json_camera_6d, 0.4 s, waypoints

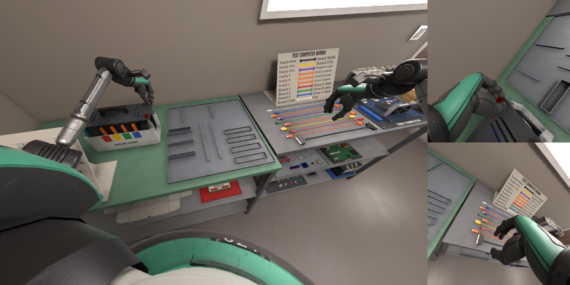R 436 -107 523, 1 65 76, 2 -76 65, 28, tips 15 25 124, 24 68 125, 7 68 125, -10 40 66, -21 39 60. L -307 -198 676, -1 65 76, -13 76 -64, 9, tips 17 -34 125, 23 -57 125, 6 -59 125, -10 -43 56, -22 -42 51. Base. Head 17 49. Camera 571, -1 -64 -77
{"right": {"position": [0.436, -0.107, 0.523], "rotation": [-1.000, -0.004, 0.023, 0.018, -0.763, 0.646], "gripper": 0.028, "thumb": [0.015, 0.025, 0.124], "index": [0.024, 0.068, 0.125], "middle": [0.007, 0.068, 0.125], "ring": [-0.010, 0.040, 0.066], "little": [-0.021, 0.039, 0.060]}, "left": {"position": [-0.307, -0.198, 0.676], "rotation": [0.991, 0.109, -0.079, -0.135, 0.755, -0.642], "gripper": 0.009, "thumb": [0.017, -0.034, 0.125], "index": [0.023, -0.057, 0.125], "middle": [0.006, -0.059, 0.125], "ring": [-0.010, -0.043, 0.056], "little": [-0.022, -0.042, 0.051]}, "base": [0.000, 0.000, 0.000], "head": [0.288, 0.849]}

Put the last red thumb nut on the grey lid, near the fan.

{"right": {"position": [0.435, -0.107, 0.524], "rotation": [-1.000, -0.004, 0.023, 0.018, -0.762, 0.647], "gripper": 0.028, "thumb": [0.015, 0.025, 0.124], "index": [0.024, 0.067, 0.125], "middle": [0.007, 0.068, 0.126], "ring": [-0.010, 0.040, 0.066], "little": [-0.021, 0.039, 0.059]}, "left": {"position": [-0.310, -0.198, 0.678], "rotation": [0.640, 0.593, -0.489, -0.768, 0.488, -0.415], "gripper": 0.000, "thumb": [0.016, -0.049, 0.119], "index": [0.023, -0.054, 0.124], "middle": [0.006, -0.053, 0.123], "ring": [-0.010, -0.043, 0.055], "little": [-0.022, -0.042, 0.051]}, "base": [0.000, 0.000, 0.000], "head": [0.287, 0.847]}
